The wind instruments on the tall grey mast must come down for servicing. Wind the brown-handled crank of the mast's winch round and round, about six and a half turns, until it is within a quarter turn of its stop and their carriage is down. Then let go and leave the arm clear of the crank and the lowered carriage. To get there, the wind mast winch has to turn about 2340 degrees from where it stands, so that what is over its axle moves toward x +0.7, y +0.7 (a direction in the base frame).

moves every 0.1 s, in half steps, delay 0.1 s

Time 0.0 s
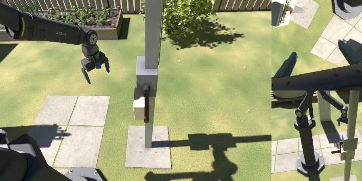C548 R445639408500600500425500434110

hold
R504502495503492497500
R508506486509480492500
R513510475515464485500
R519514464519450478500
R522516459518442472500
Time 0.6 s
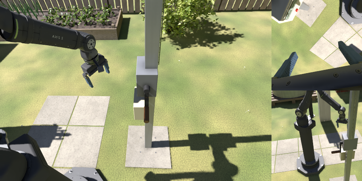C548 R447641404507599509440511421110

R523516457518440468500
R523516457514442465500
R523514455509444463500
R525514457505446460500
R525514457502448457500
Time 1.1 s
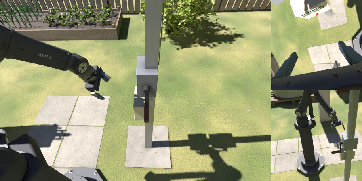C548 R453645392527591531497533406110

R523514457498450456500
R523514455496452455500
R525514451493456452500
R527512449489458451500
R526514451485460450500
